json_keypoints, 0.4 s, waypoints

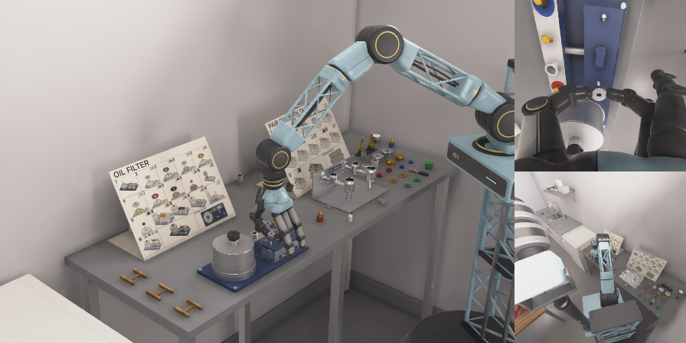R 839 -2 92, -1 0 -100, -53 85 0, 21, tips 0 -25 157, 30 95 177, 0 19 160, -30 97 176. Base. Camera 1492 1868 1209, -28 -87 -41, -95 30 1
{"arm": {"points": [839.4, -2.3, 211.6, 849.5, -19.6, 91.6, 828.0, 14.8, 91.7], "thumb": [0.0, -25.1, 157.5], "index": [30.3, 94.7, 176.6], "middle": [0.0, 18.8, 159.6], "ring": [-30.3, 97.4, 175.7]}, "base": [0.0, 0.0, 0.000]}

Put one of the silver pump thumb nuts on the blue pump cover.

{"arm": {"points": [841.1, -5.3, 191.7, 846.3, -15.9, 71.6, 832.7, 5.8, 71.8], "thumb": [0.0, -20.8, 155.4], "index": [30.3, 94.6, 176.7], "middle": [0.0, 11.1, 156.0], "ring": [-30.3, 97.0, 175.9]}, "base": [0.1, 0.0, 0.000]}
